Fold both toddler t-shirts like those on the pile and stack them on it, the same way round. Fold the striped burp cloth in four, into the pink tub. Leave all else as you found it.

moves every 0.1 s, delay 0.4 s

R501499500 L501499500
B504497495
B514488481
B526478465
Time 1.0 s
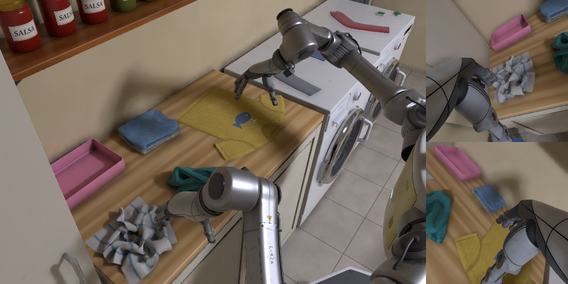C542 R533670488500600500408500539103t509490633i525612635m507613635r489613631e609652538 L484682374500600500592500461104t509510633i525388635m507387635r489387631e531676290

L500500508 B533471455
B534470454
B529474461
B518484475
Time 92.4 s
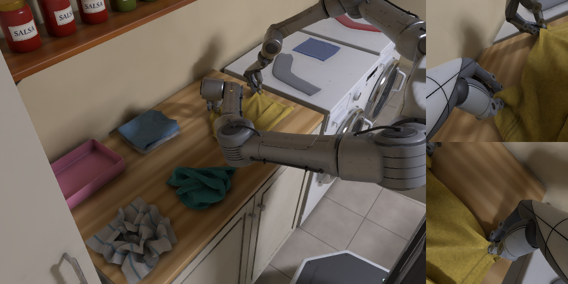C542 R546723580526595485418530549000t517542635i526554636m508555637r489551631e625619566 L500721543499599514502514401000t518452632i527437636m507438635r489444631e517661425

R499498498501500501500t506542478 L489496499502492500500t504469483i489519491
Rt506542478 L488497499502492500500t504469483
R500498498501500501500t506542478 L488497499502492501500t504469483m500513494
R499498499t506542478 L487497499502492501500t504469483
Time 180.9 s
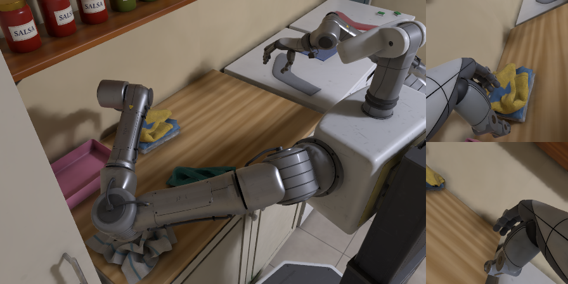C542 R558682563470594516418466545059t512513634i525588635m506589636r488589631e675674536 L437689484501600509494509401069t512491634i525406635m507406635r488406631e447668372

B494464528
B493453536
B493449540
B493453537
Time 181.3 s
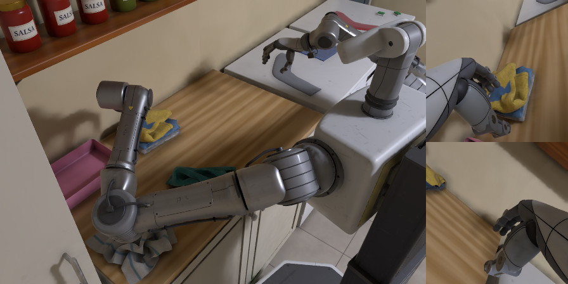C542 R557682563470594516417466544059t512513634i525588635m506589636r488589631e675674537 L437690483501600509495509401069t512492634i525406635m507406635r488406631e448668372

B494464529
B497480516
hold
hold
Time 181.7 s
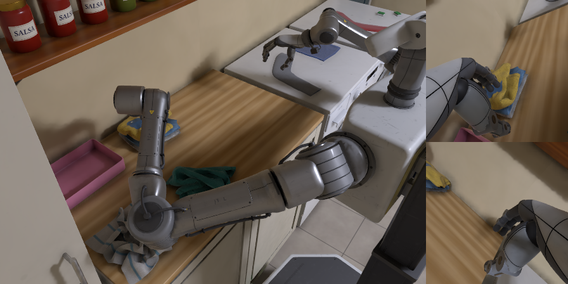C542 R559682569468594513413465535059t512513634i525588635m506589636r488589631e677674553 L448689476499600509506509401069t512492634i525406635m507406635r488406631e467668367

L499500497
hold
hold
hold
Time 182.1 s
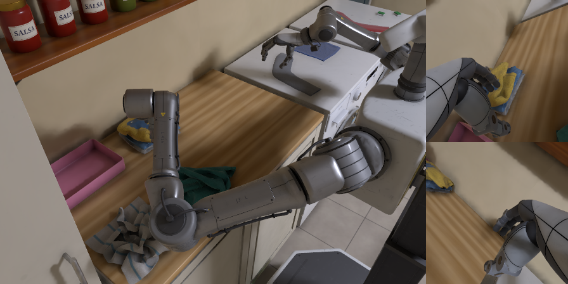C542 R558683571468594511412466531059t512513634i525588635m506589636r488589631e677674563 L450690474499600509510509401069t512492634i525406635m507406635r488406631e479668365

hold
hold
hold
hold
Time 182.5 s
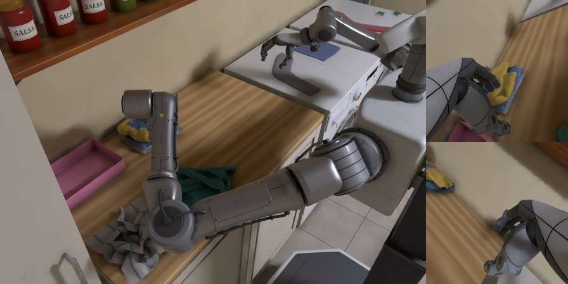C542 R558682571468594511412466532059t512513634i525588635m506589636r488589631e677674563 L450689473499600509510509401069t512492634i525406635m507406635r488406631e478668364

R491501493 L500499499501497500500m500501500r500501500
R480502488500501499500 L499500500501495501500
R474502485m500499500 L497502500501494501500
R474503485 L497502500501494500500t500499500i500501500
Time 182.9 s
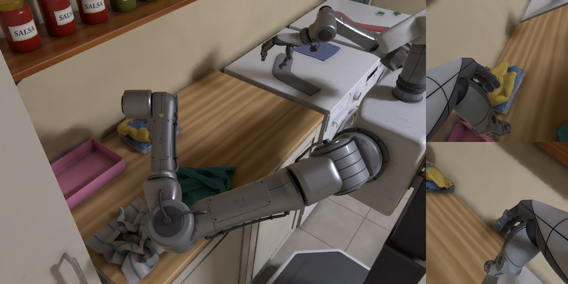C542 R557682571468594511412466532059t512513634i525588635m506589636r488589631e677674563 L450690473499600509510509401069t512492634i525406635m507406635r488406631e478668364

R476503485500501500500 L498501499501494500500t500497500i500503500m500501500
R477502485e468509502 L498500499501494501500t500499500i500501500r500501500
R477502485500500499500e467509501 L498500499501494501500t500498500i500502500m500501500
R476503485r500499500 L498501500501494501500t500501500i500499500
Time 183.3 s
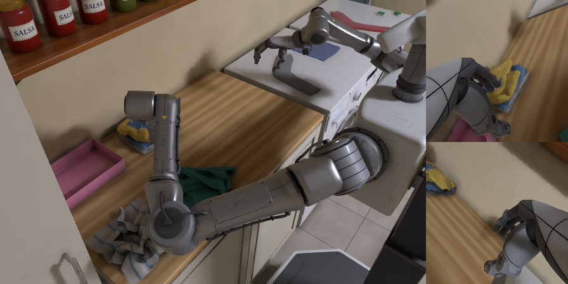C542 R549684566469594512411467532059t512513634i525588635m506589636r488589631e669675565 L449690474498599510517510402069t512492634i525406635m507407635r488406631e479669364

R476503485500501499500 L498501500501494501500
R476503485 L498501500502493500500t500500499i500500501
R476503486 L498501500502493500500t500499500i500501500
R476503486499501500500t500501500i500499500m500499500 L498501500501494501500m500501500r500501500
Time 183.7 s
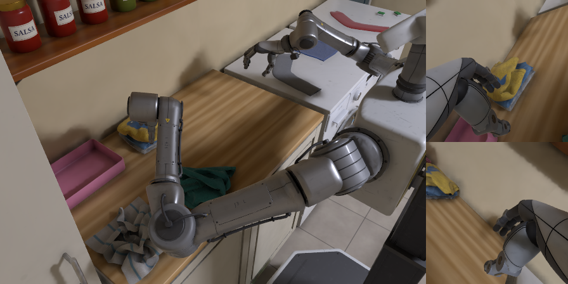C542 R538685560470595511411468533059t512513634i525588635m506589636r488589631e656679566 L448691474496599511526512404065t512490634i525409635m507408635r489407631e479671363

R477503485t500504500i500498500m500498500e469507495 L499501500500494501500
R477503485500501499500t500501500i500499500m500499500e469507494 L499500500501494501500
R476503486 L498500500501494501500
R476502486r500499500 L498500500501494501500t500499500i500501500m500501500r500501500
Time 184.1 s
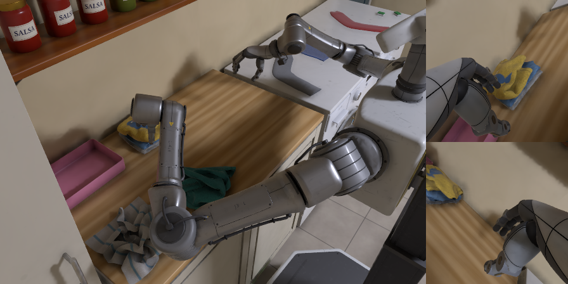C542 R528687554471595512411469534059t512513634i525588635m506588636r488589631e643680565 L446692474495599513535514407065t512490634i525409636m507408635r489407631e480673363

R477503486500500500500 L499501500501494501500t500497500i500502500
R477503485500501500500 L499501500501494501500t500499500i500501500
R477503485e471503490 L498501500501494500500
R476503486500501499500e471503489 L498500500501494500500r500501500
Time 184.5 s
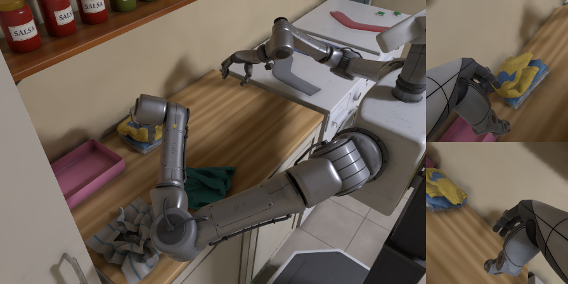C542 R517689547473596511411470536056t513515634i525587636m506587636r488589631e630682563 L445692474492599513543515411064t512489634i525409635m507409635r489408631e480675363

R476503486 L498500501501494501500
R476502486t500501500m500499500e475494492 L498501501501494501500
R477503486499500500500e476493492 L499501500501493501500m500501500
R477503486499501500500 L499500500501493501500
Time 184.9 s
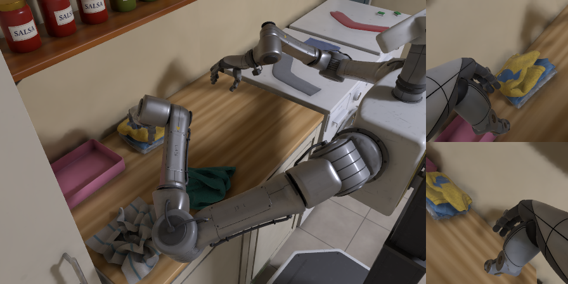C542 R506691541474596511412471537056t513515634i525587636m506587636r488588631e618682560 L443693474491599514551517416062t512488634i525410635m507410635r489409631e481677364

R477503486500501500500e475491491 L499500501501494501500
R477503486i500499500r500499500e476486493 L498500501501494500500t500499500i500501500m500501500r500501500
R477502486500500500500e476488491 L498501501501494500500t500496500i500502500
R479502487e477494488 L499501501501495501500t500499500i500501500
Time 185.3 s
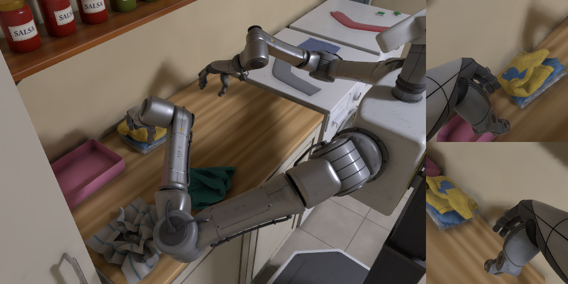C542 R495693535475596511411473538055t513515634i525587636m506586636r488588631e607681556 L442694474488598514559519421062t512488634i525410635m507410635r489410631e481679366

R488501492500501500500e486499491 L500500500501497501500
R497500497
hold
hold
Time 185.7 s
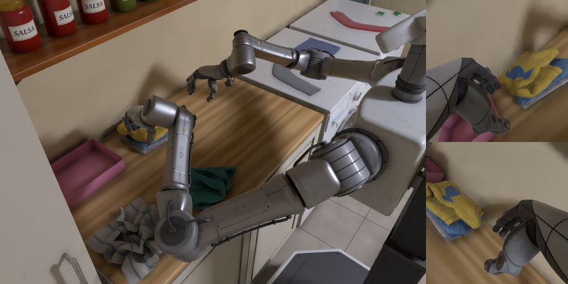C542 R485694529476597511411474538055t513515634i525586636m506586636r488587631e597676552 L440694475487598515566520427059t513486634i525411635m506411635r489410631e482681367

hold
hold
R502498500 L502499500
R503498501
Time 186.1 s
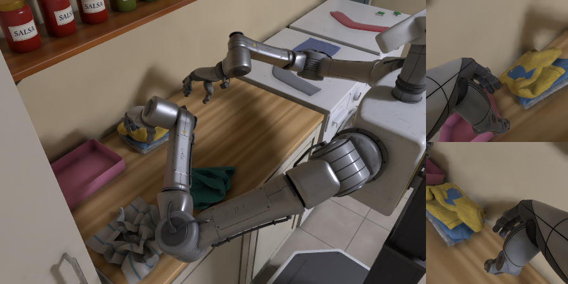C542 R482695528476597511412474539055t513515634i525586636m506586636r488587631e593676550 L440695475486598515567521428059t512487634i525411635m506411635r489410631e482682368

L502498501
hold
hold
hold
R492502498500501501500
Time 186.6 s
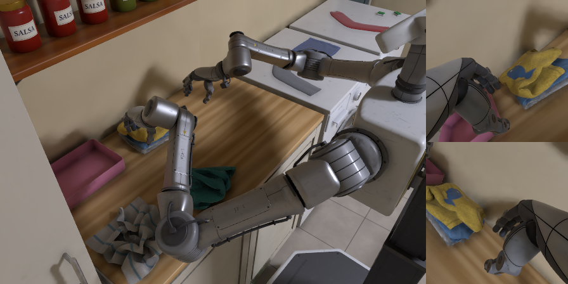C542 R483695528476597511412474539055t513515634i525586636m506586636r488587631e593676550 L440695475486598515567521428059t512487634i525411635m506411635r489410631e482682368

R482505497e486494492 L502499500
R478506496501502501500e483488492
R480506496501503502500r500499500e484491491
R481506497501503502500t500505500i500497500m500498500
R482506497501502502500t500501500i500499500r500499500e485493490
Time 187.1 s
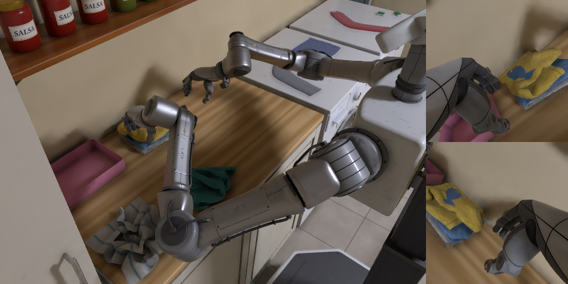C542 R481695528476596511412474540054t513515634i525586636m506586636r488587631e592676549 L440694475486598515567521428059t512487634i525411635m506411635r489410631e482682368

R483506497501502502500t500503500i500498500r500499500e486489492
R485506497501502502500t500499500r500499500e486487492
R486506497501502502500e488486493
R487506497501502502500e487486492
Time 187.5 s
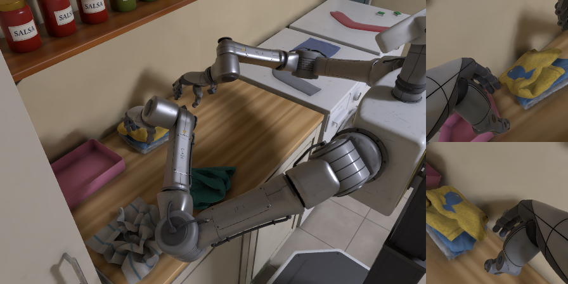C542 R471698526475596513414472542053t513516634i525586636m506586636r489586631e585672545 L440695475486598515567521428059t512487634i525411635m506411635r489410631e482682368

R488506498500502502500e488491491
R490506498501502502500t500501500m500499500r500499500e489495490
R492506499501503502500e491496491
R494506499501503502500e492496492
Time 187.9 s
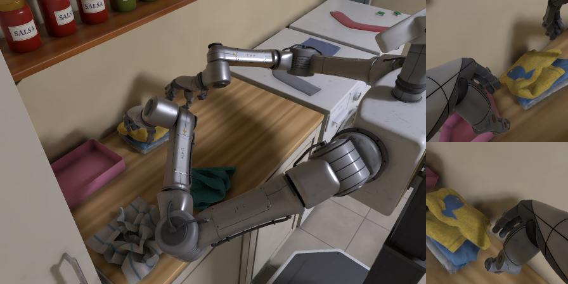C542 R464702525473595515416469545050t513517634i525584636m506584636r489585632e580666542 L440695475486598515567521428059t512487634i525411635m506411635r489410631e482682368

R495507499e492497492
R495507499e494497493
R496506499e493496493
R496506500e493496493
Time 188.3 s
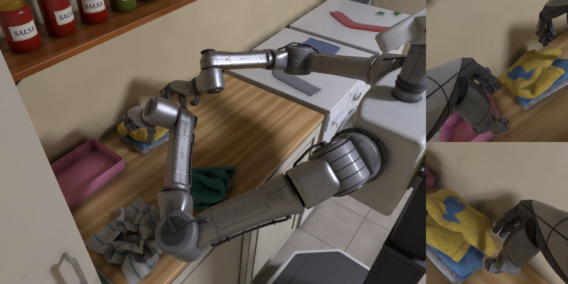C542 R459705524472594517418467547050t513518634i525584636m506584636r489585632e575663539 L440695475486598515567521428059t512487634i525411635m506411635r489410631e482682368

R496507500e494497493
R497507499e494498493
R498507500e495498494
R499507500e495499494
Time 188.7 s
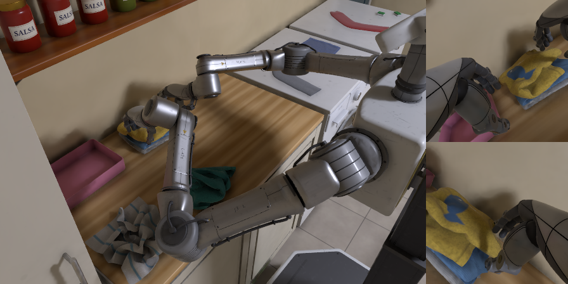C542 R456708524471594518419466548049t513518634i525584636m506584636r489585632e573661537 L440695475486598515567521428059t512487634i525411635m506411635r489410631e482682368

R500507500e496498495
R500506500e496498495
R501504500e497500496
Rt500499500e498501497
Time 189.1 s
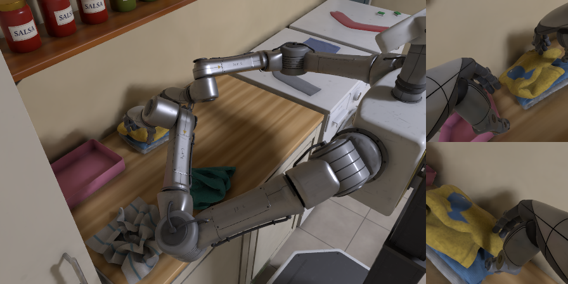C542 R454712524471594518419466548049t513518634i525584636m506584636r489585632e571659534 L440695475486598515567521428059t512487634i525411635m506411635r489410631e482682368

Rt500498500
hold
hold
Rt500498500
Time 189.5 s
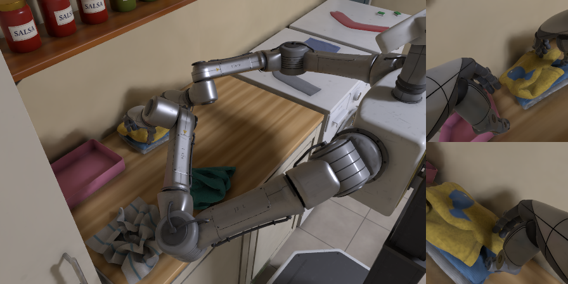C542 R453714524471594518419466548048t513519634i525584636m506584636r489585632e570658533 L441695475486598515567521428059t512487634i525411635m506411635r489410631e482682368

hold
Rt500501500i500498500m500498500r500497500
R502499500500500501500t500504500i500497500r500494500
Rt501512498i500494499m500497499r500494500
R502499499t502522495i499488498m500493498r500495500
R502499499t502522494i499487497m500492498r500496500
R502499499500500501500t499493502i500502501m500501501r500499500
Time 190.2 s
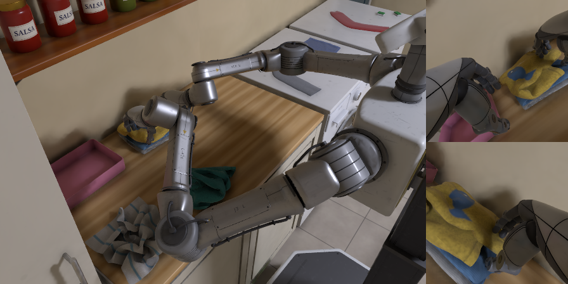C542 R453715524471594518419466548047t513519634i525583636m506583636r489583632e570658534 L440695475486598515567521428059t512487634i525411635m506411635r489410631e482682368

Rt498488504i501504502m500501502r500498500
R502499500501500501500t498491503i501503501r500498500
Rt500510498i500493499m500496499r500496500
R502499499t502523493i499486496m500492497r500496500
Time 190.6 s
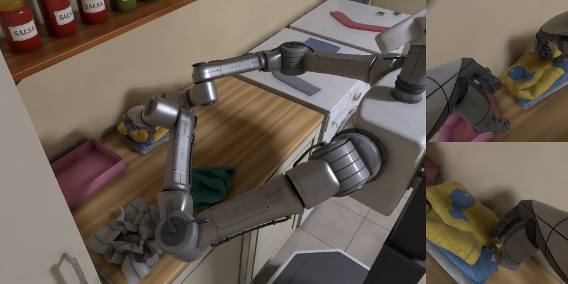C542 R453715524470594518420465548015t517541630i524570633m506575634r489576632e570658534 L440695475486598515567521428059t512487634i525411635m506411635r489410631e482682368

R502499499t502523493i499487497m500492498r500496500
R502499499500500501500t502523491i498486496m500491498r500497500
R503499500t501517492i499488496m500492498r500496500
Rt500516493i499487496r500496500
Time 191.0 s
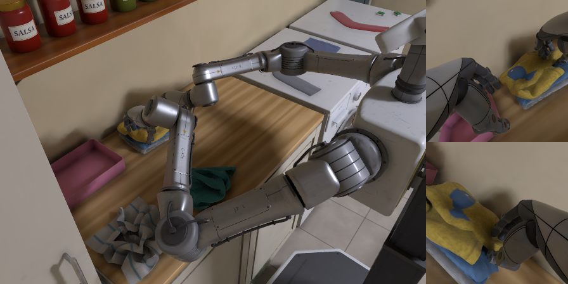C542 R453715524469593519420464548022t516535632i525571635m506575635r489573632e570659534 L440695475486598515567521428059t512487634i525411635m506411635r489410631e482682368

R502499500501500501500t501517492i498485495m500495499r500496500
Rt501516492i498485495m500495499r500496500
Rt500514493i498485495r500496500
Rt500512494i498486495m500496499
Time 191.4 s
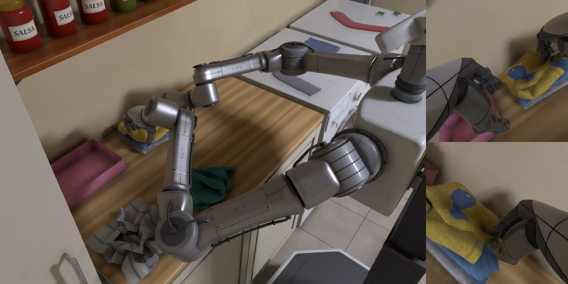C542 R453715523469593519420463548000t519551628i524565633m506566633r489569632e570659534 L440695475486598515567521428059t512487634i525411635m506411635r489410631e482682368

Rt501520489i498481493m500493498r500498500
Rt502522489
Rt502522488i497480492m500493497r500499500
Rt502523488m500493497r500498500
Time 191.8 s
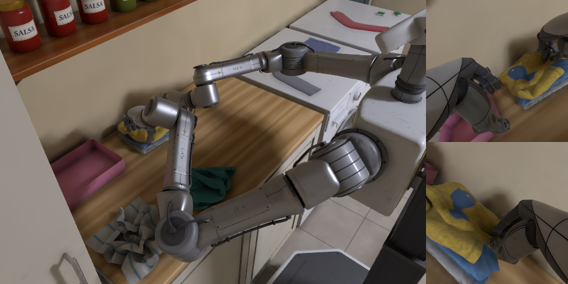C542 R453715523468593520420462548000t519551629i525565634m506564633r489564632e570659534 L440695475486598515567521428059t512487634i525411635m506411635r489410631e482682368

Rt502523488i496480492
Rt502523488
Rt502523487i496478491m500492497r500499500
Rt502523487r500498500
Rt502523487
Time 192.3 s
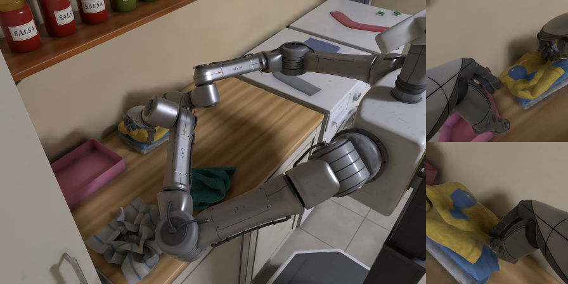C542 R453715523468593520420462548000t519552629i525564635m506562633r489561632e570659534 L440695475486598515567521428059t512487634i525411635m506411635r489410631e482682368

Rt502523487i497477491m499491497
Rt502524487
Rt502524486i497477490
Rt502525486i495477490m500491496r500499500
Rt502524486r500498500
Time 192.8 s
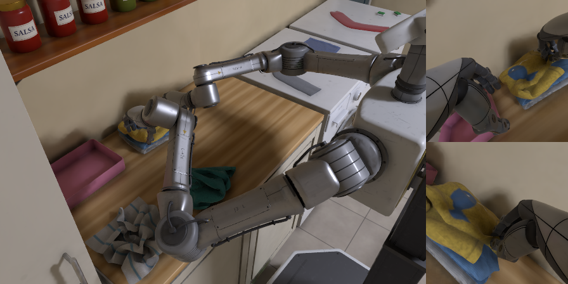C542 R453715523468593520420462547000t519552630i524564635m507562634r489559632e570659534 L440695475486598515567521428059t512487634i525411635m506411635r489410631e482682368

Rt502524487i491480491
Rt502524487
Rt502524487m500490496
Rt502524486i493477490r500499500
